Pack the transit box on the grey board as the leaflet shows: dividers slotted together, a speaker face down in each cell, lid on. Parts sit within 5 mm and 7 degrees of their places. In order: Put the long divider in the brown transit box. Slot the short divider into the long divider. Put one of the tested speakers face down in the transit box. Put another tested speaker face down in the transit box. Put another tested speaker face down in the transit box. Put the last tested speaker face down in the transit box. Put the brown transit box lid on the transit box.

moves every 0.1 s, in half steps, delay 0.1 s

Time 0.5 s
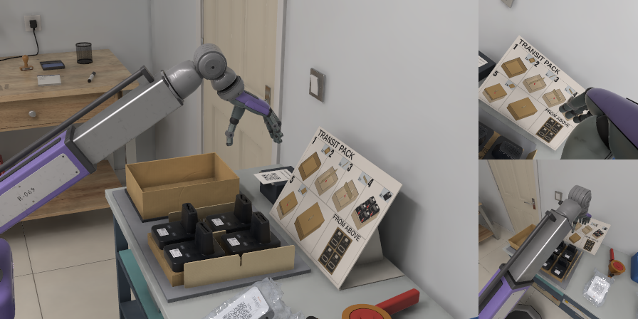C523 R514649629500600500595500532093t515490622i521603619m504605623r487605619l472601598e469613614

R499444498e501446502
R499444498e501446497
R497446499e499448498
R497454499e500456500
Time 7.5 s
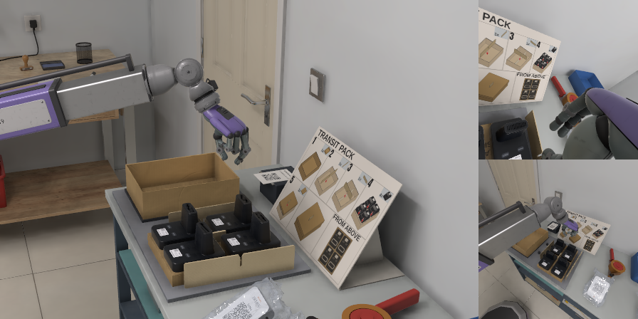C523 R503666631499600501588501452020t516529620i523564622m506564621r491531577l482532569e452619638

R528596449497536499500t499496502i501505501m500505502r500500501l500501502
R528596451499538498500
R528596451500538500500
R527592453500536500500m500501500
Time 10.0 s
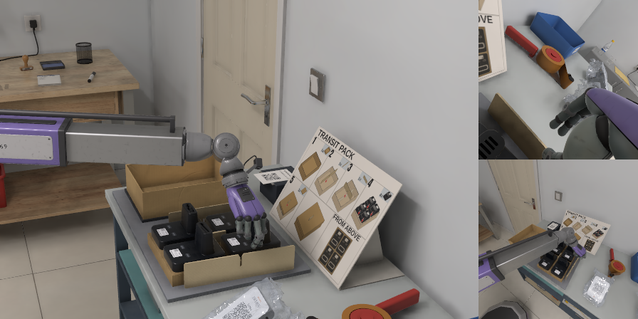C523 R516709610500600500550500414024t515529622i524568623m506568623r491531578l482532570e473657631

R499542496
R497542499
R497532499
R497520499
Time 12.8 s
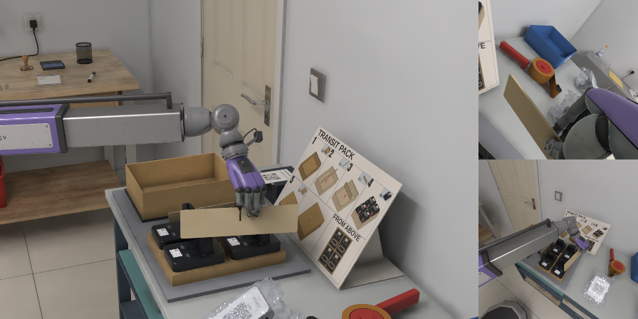C523 R515686612500600500550500414000t518540621i521554620m505549619r491531578l482532570e472638633

R473448559500502500500
R466470575
R460484592500504500500
R457494600501504502500
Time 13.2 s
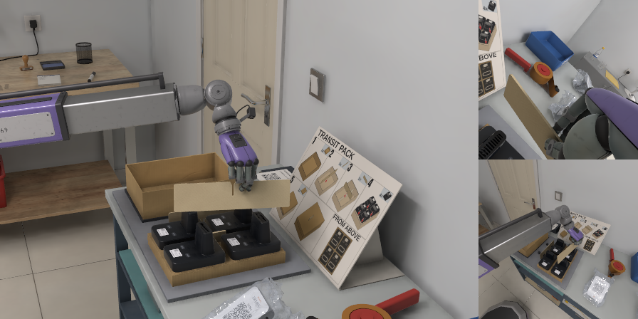C523 R509678624500600499549499413000t518540621i521554620m505549619r491531578l482532570e468632642

R454498603501504502500
R454500603
R454502603499504503500
R456504604
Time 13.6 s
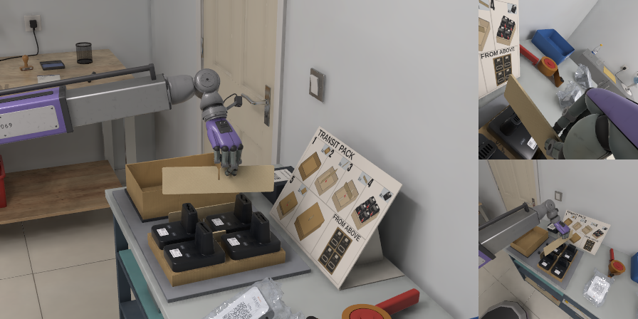C523 R500678646500600499547499412000t518540621i521554620m505549619r491531578l482532570e460631660

R456508604501504502500
R455512602
R455516602501504502500
R455518602
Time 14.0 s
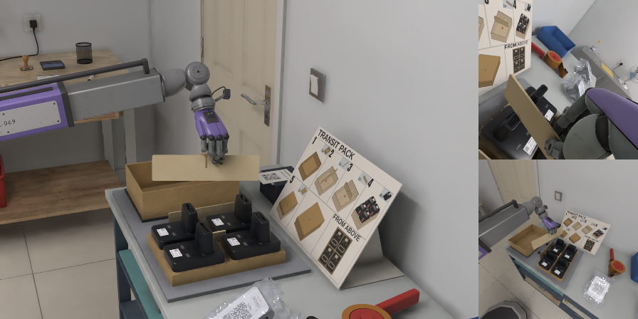C523 R491680667499600499545499411000t518540621i521554620m505549619r491531578l482532570e453633680

R455520602501504502500
R455520602
R455520602501504502500
R457520600
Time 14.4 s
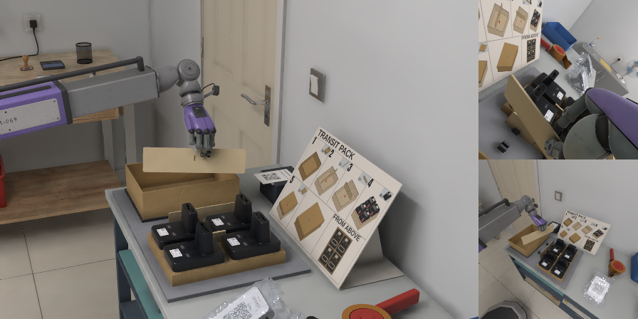C523 R481686692498600498542499409000t518540621i521554620m505549619r491531578l482532570e445638704

R458520597501504502500
R458518593
R465516577501502502500
R473514559501502502500
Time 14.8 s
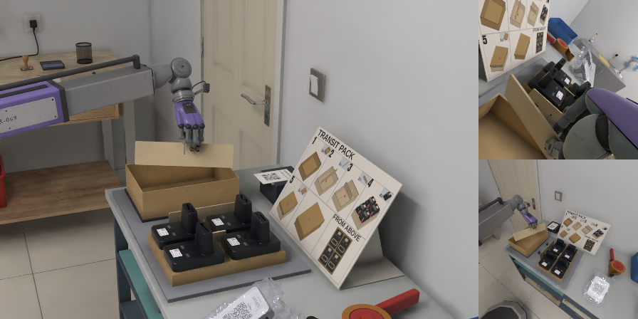C523 R473689710498600498540499409000t518540621i521554620m505549619r491531578l482532570e440641718

R483510539
R488504524
R493500509
hold
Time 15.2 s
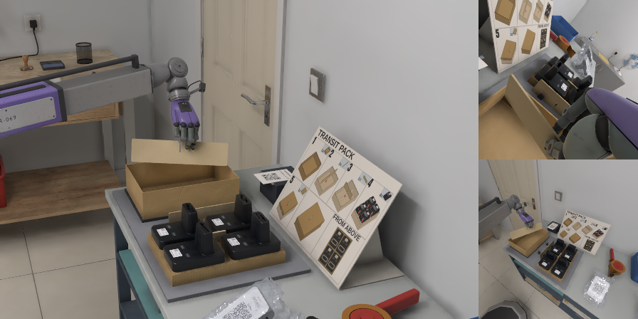C523 R470692718497600498540499408000t518540621i521554620m505549619r491531578l482532570e438643727

hold
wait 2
R500498496
hold
hold
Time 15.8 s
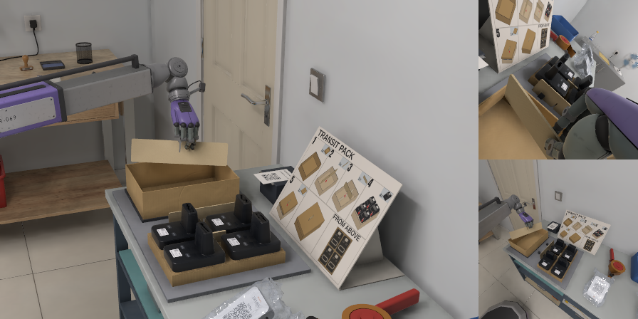C523 R470692718497600498540499408000t518540621i521554620m505549619r491531578l482532570e438643727

hold
R499498496506498498500
R500502494510496498500
R499506492518492495500
R499510492521488494500
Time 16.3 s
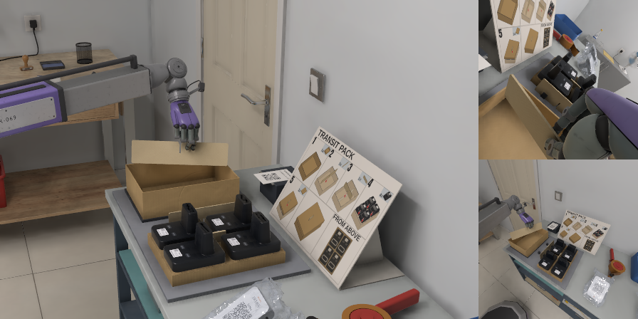C523 R470692717498600503541503409000t518540621i521554620m505549619r491531578l482532570e437642725

R499518492522488496500
R499526492518490497500
R500540494512494498500
R499552496
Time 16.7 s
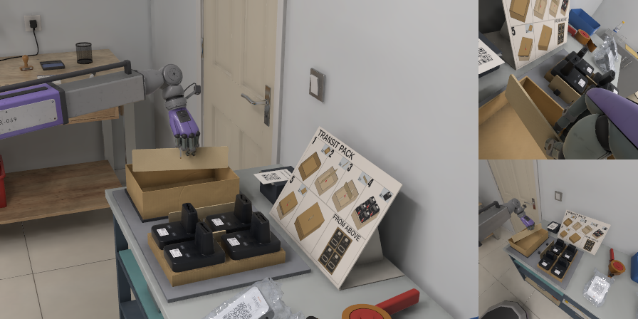C523 R471699717500599517549515414000t518540621i521554620m505549619r491531578l482532570e433646715

R499564498
R499566498500498500500
R499558498500492500500
R498544501500488500500
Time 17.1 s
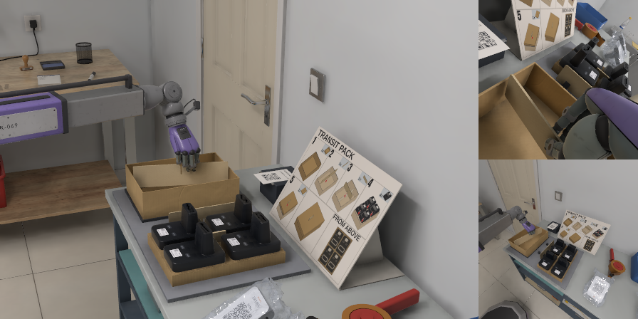C523 R471711717500599517550515415000t518540621i521554620m505549619r491531578l482532570e433655715

R498528501500486500500
R498514501500488500500
hold
R499498498502498499500
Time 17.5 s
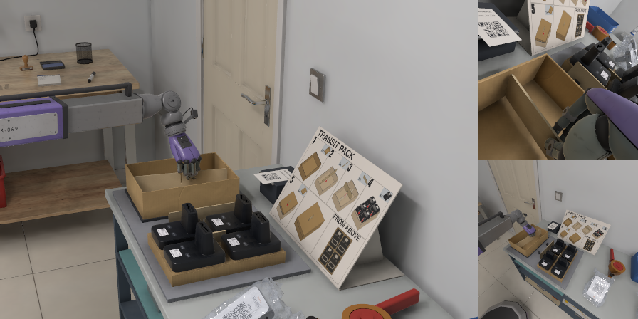C523 R471716717498599517557515419000t518540621i521554620m505549619r491531578l482532570e432661714

hold
hold
R497500499500494500500
R497504499500490500500
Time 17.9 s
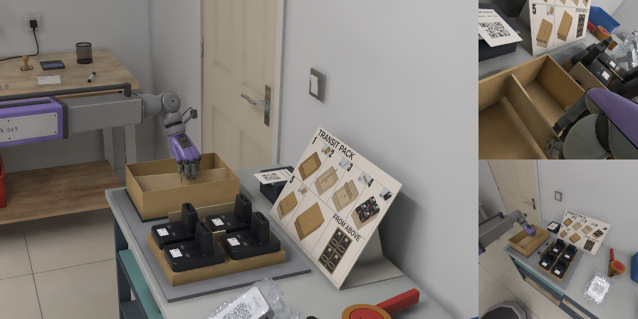C523 R471716718498598517558515420000t518540621i521554620m505549619r491531578l482532570e432661714

R498506501500486500500
R498508501500486500500
R498508501500490500500
R497506499
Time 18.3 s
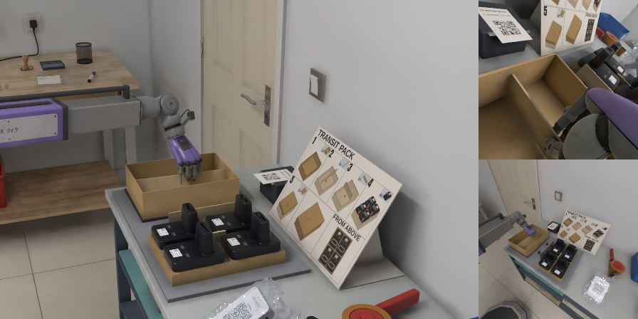C523 R470719718497599517566515426000t518540621i521554620m505549619r491531578l482532570e431663713

R499504498502498499500
R499502496
R499500496
hold
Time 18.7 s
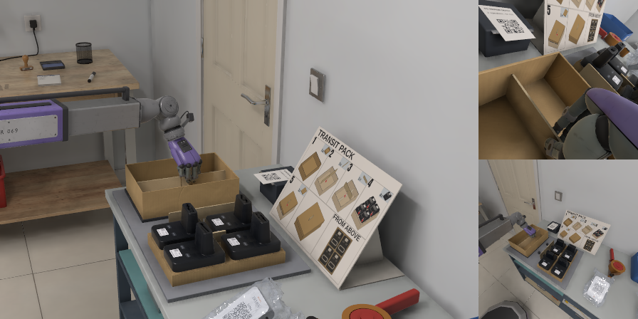C523 R470720718497598517566515427000t518540622i521554620m505549619r491531578l482532570e431664712

hold
hold
R499500496
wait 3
Rt500509496i500497499m500501500
Rt501500500i500501500m500501500
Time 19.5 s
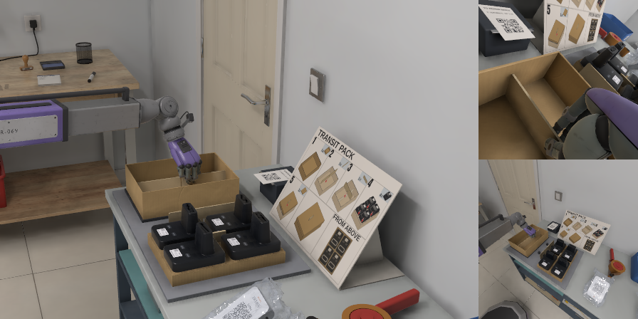C523 R470720718497598517566515427000t518540621i521555621m505549619r491531578l482532570e431664712

Rt500499500
hold
Rt499499500i500501500m500500499
Rm500501500
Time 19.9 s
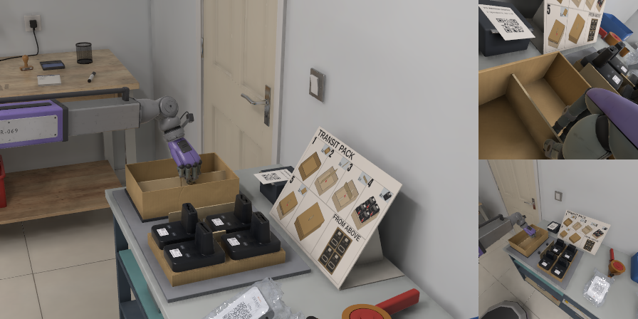C523 R470720718497598517566515427001t518537622i521557621m505550619r491531578l482532570e431664712

R499498498t499495500i500506501m500506501
Rt498488500i501513502m500514503
Rt498490500i502514502m501515503
Rt498494500m501511502
hold
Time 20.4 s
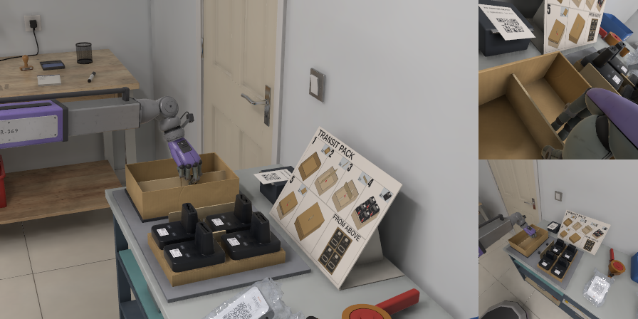C523 R470720718497598517566515427023t517528622i522568623m506563622r491531578l482532570e431664712

Rt499499500i501501500m500503500
Ri501499500
Rm500501500
Ri500498500
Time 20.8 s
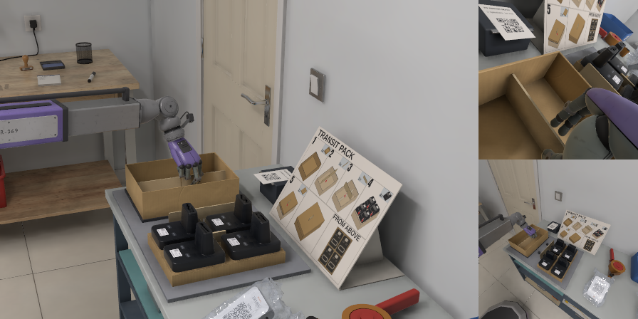C523 R470720718497598517566515427029t515526622i524571623m506569623r491531578l482532570e431664712

Ri500498500
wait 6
R499488498t500502500i500499500
R499476496t500506498i499497499m500497499r500500499l501500499
R499458492t500501500i500499500m500499500r500500501l500500501
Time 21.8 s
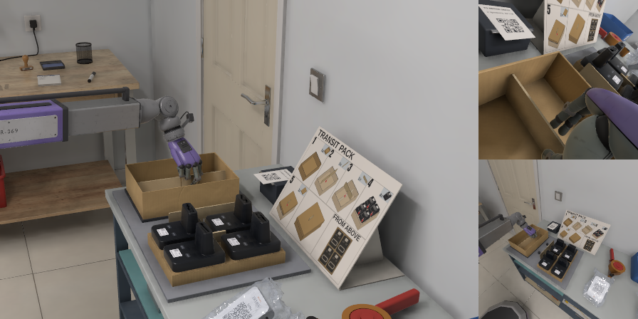C523 R470719718497598517566515427028t515526622i524569623m506569623r491531578l482532570e431664712

R500444483497502499500t500504499i500498500m500498500r500500499l501500500
R501434470497504499500t500507498i500496499m500497499r500499496l501499497
R505432456496504500500t500498500i500501500m500501500r500500499l500501501
R506442438494506500500t500495502m500502501r500500501l500501502
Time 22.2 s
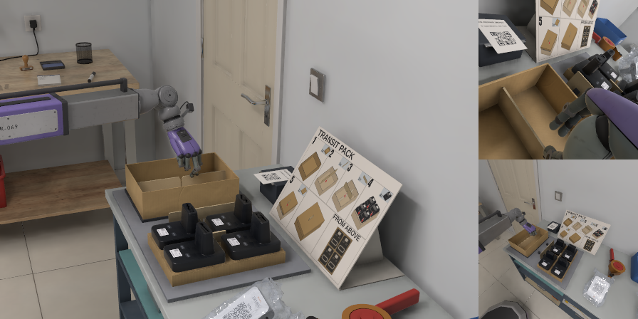C523 R471709715497599516565514426019t515532620i524566622m506566622r491531577l482532569e430655710

R509458422493508498500
R509480411491510499500
R511498404491512499500
R511514404491512499500
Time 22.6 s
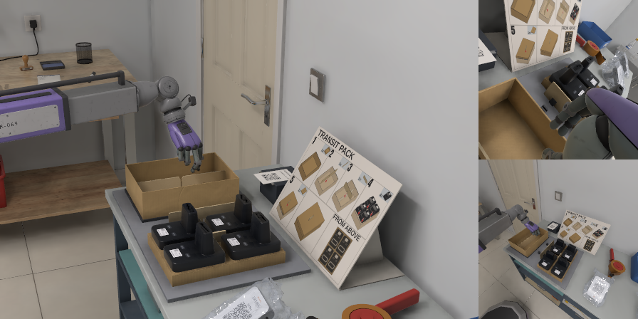C523 R473700698499599511560509421026t515527622i524568623m506568623r491531578l481532570e432649697

R510524402489512498500
R511530406489510498500
R510534408489510500500
R508528424492508501500
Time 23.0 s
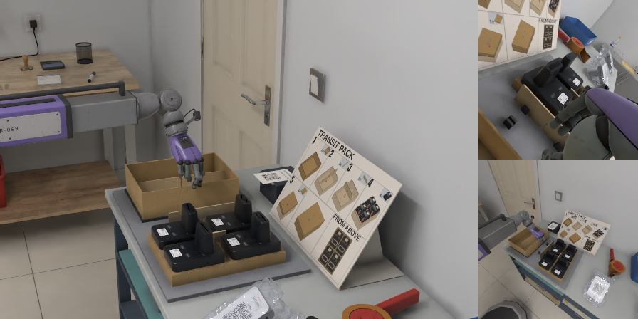C523 R475705680500600505555504416026t515527622i524568623m506568623r491531578l481532570e434653687

R505522440494508500500
R504514460
R502506476497502499500
R499502487
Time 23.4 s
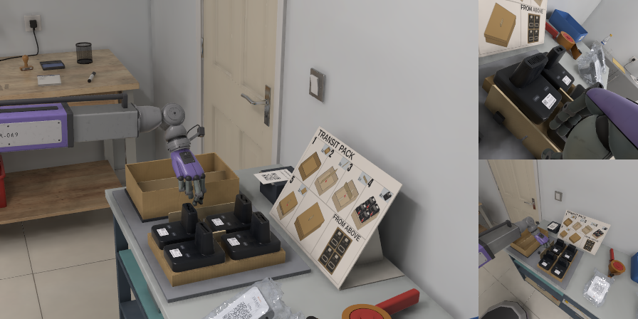C523 R477710667500600501550501414026t515527622i524568623m506568623r491531578l481532570e436658679

hold
hold
hold
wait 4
R500508500t500505500i500498501m500496500
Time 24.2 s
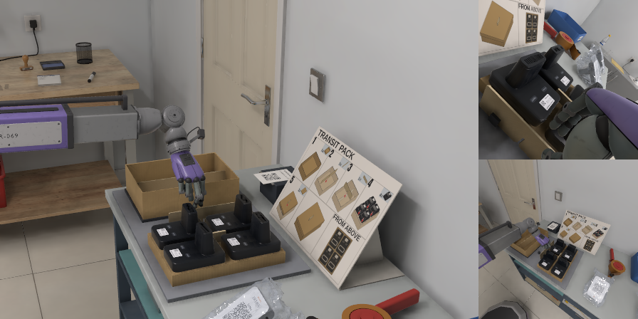C523 R477711666500600500550500413026t515527622i524568623m506568623r491531578l481532570e436659678

R500518500i500497501m500495500
R499530498500502500500i500495500
R499538498t500507498i500495499m500497499r500500499l501500500
R499536498t500501500i500498500m500499500
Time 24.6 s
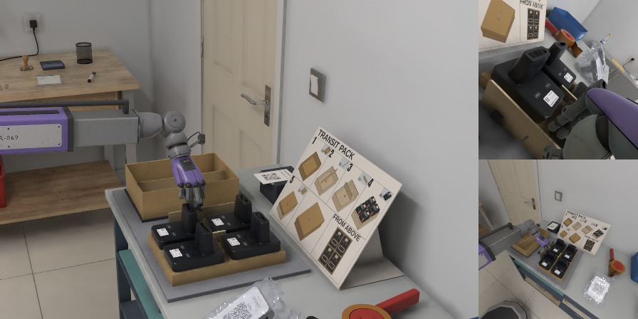C523 R477716666500600500549500413017t515532622i524564623m506564623r491531578l481532570e437662679

R499526498
R499510498
R499502498
Rt500499500
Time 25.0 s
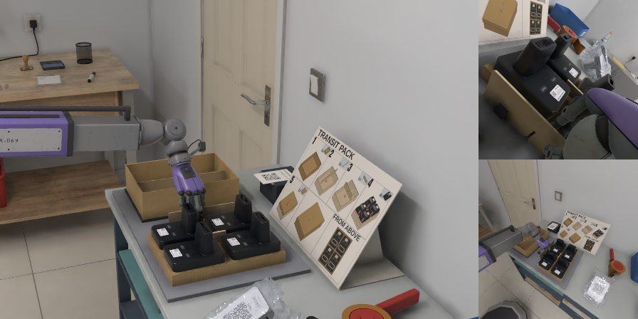C523 R477720666500600500549500413016t515533622i524563623m506563623r491531578l482532570e437667679

hold
Rt501507500i497494499m498493500
Rt503517495i497489497m498488495
Rm499487494
Rt501511496i500493498m500490495
Rt502515494i500489496m501488494
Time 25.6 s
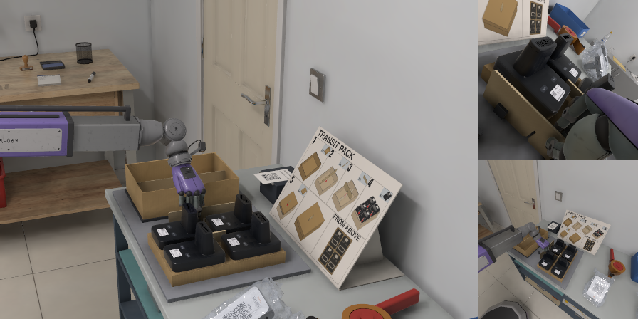C523 R477720666500600500549500413000t517542621i521556621m504554620r491531578l482532570e437667679

Rt503522490i499486494m501487492
Rt503525488m500487492
Ri498488495
hold
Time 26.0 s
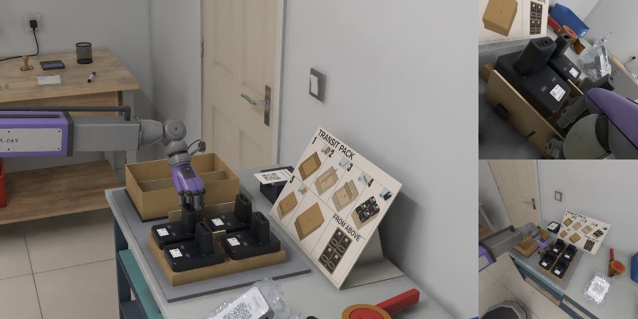C523 R477720666500600500549500413000t518541621i522555621m505552620r491531578l482532570e437667679

hold
R499488498
R499476498
R497456499
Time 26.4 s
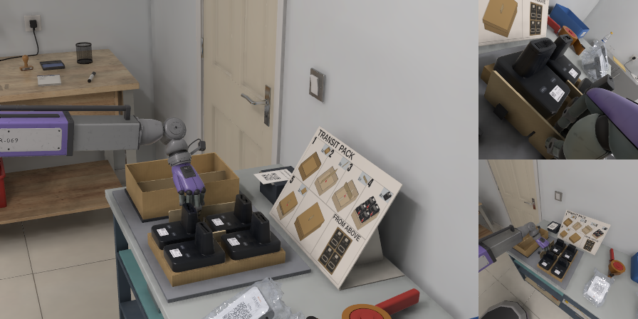C523 R477719666500600500550500413000t518542621i520555621m506553620r491531578l482532570e437667679

R497436499
R499414498
R499398498
R499390498500498500500
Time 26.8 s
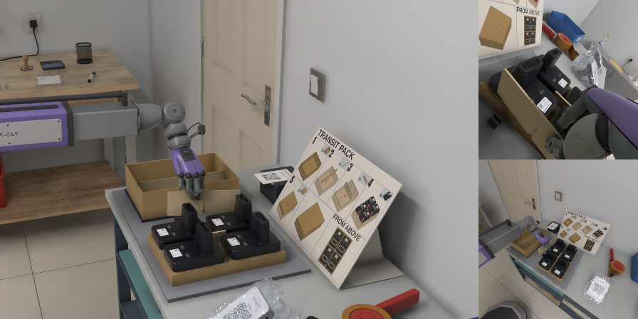C523 R477705666500600500549500413000t518542621i520556621m506551619r491531578l482532570e437656679

R498392501500496500500
R495406508500490500500
R493424520500482500500
R489446532500472500500
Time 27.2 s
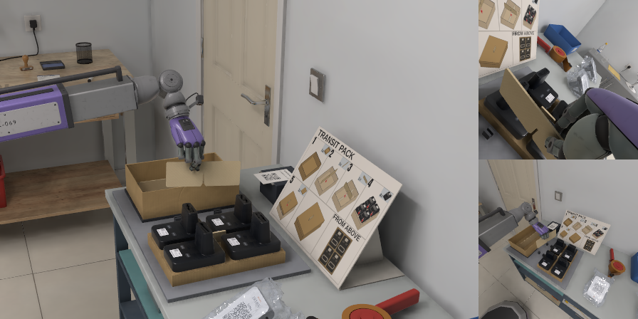C523 R476683668500600500556500417000t518542621i520556621m506551619r491531578l482532570e435635679

R486462542500462500500
R484482549500454500500
R482494554500448500500
R482504558502446499500
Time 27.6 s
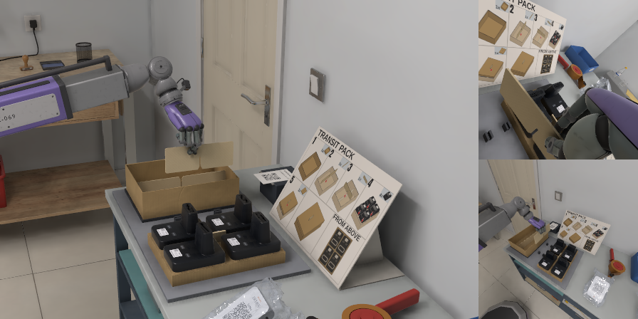C523 R474678677500600499576500435000t518542621i520556621m506551619r491531578l482532570e429631681

R480510559502446499500
R480520559502444499500
R480526559502444499500
R482530558502446499500
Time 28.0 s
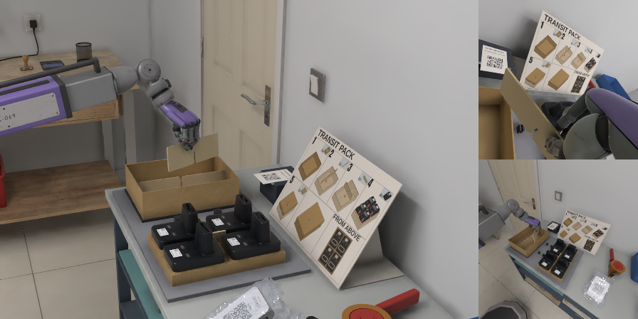C523 R469682691500600499596500474000t518542621i520556621m506551619r491531578l482532570e419635683

R482532558502446499500
R483534556503448501500
R482532554503450501500
R485526544503458501500
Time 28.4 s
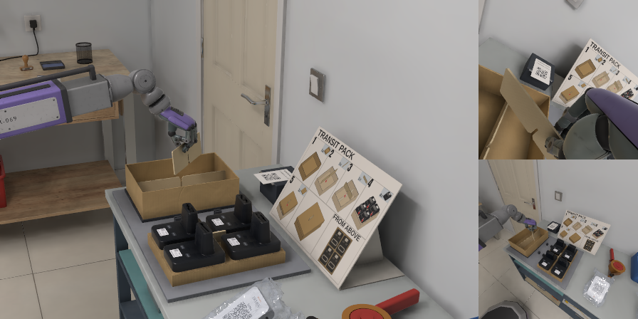C523 R466688702500600499600500506000t518542621i520556621m506551619r491531578l482532570e417639684

R487522535502466499500
R493514522502478499500
R494510513503488501500
R497504503503494501500
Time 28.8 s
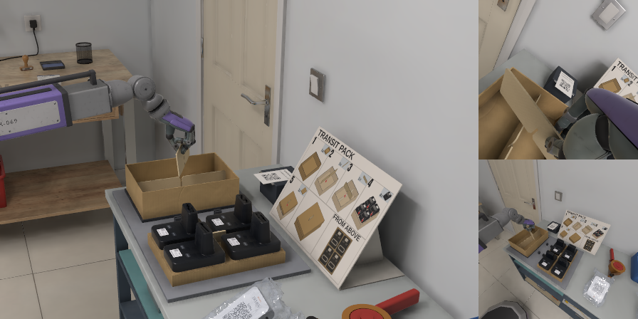C523 R464692709500600500596500528000t518542621i520556621m506551619r491531578l482532570e417643685

hold
hold
hold
R499500498501496504500
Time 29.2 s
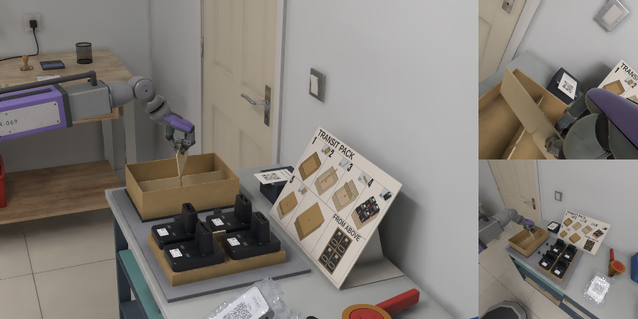C523 R464692710500600500596500529000t518542621i520556621m506551619r491531578l482532570e417644685

R501504497503490507500
R503510497506484511500
R503516497508480514500
R503522497507480512500
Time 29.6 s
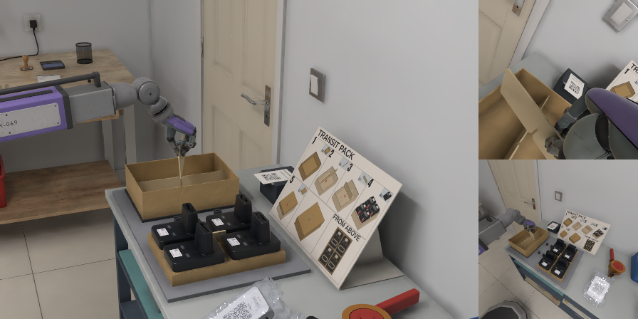C523 R464694710494600503593504537000t518542621i520556621m506551619r491531578l482532570e420644683

R501526497505484509500
R501524497501484504500
R504520499501480502500
R504510500500474500500
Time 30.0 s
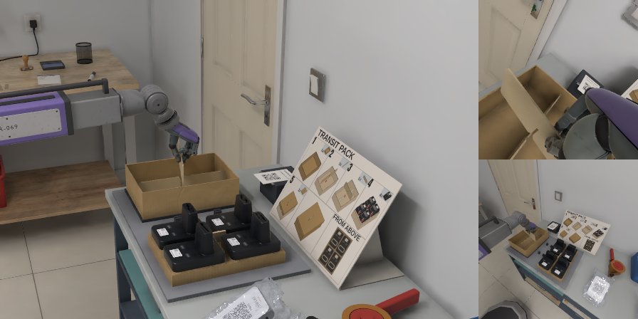C523 R465700710488599503586509551000t518542621i520556621m506551619r491531578l482532570e426649680

R506504500502470499500
R506500500502474499500
R504498499500482500500
hold
